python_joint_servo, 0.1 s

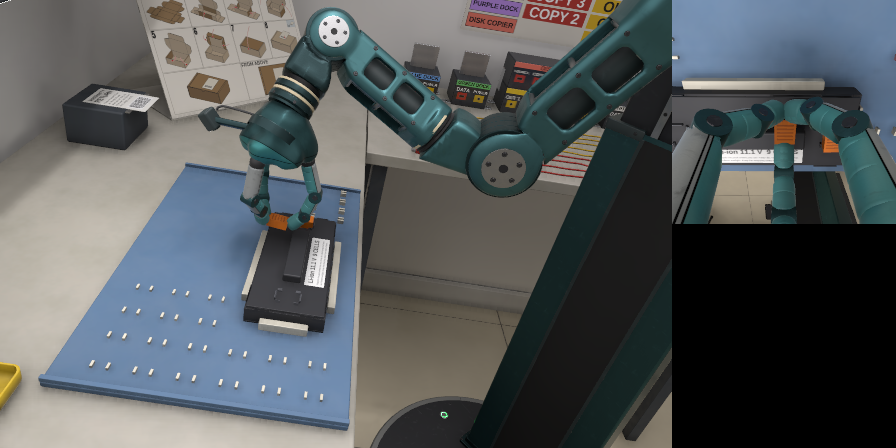R joints 53 22 96 38 -97 120, 404 -318 899, 5 -5 -100, -95 -30 -3, 18, tips 0 -8 151, 7 4 152, -32 18 154. Torso joints 699. Base. Camera 769 194 1296, -59 -60 -54, -77 62 14
arm.servo_j([0.927, 0.392, 1.680, 0.669, -1.696, 2.099])
arm.gripper.move(0.018)
arm.move_thumb(0.000, -0.008, 0.151)
arm.move_index(0.007, 0.004, 0.152)
arm.move_middle(-0.032, 0.018, 0.154)
torso.move(0.699)
base.move(0.000, 0.000, 0.000)

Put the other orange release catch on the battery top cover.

arm.servo_j([0.811, 0.335, 1.773, 0.626, -1.663, 2.205])
arm.gripper.move(0.003)
arm.move_thumb(0.000, -0.001, 0.148)
arm.move_index(0.001, 0.000, 0.148)
arm.move_middle(-0.020, 0.012, 0.151)
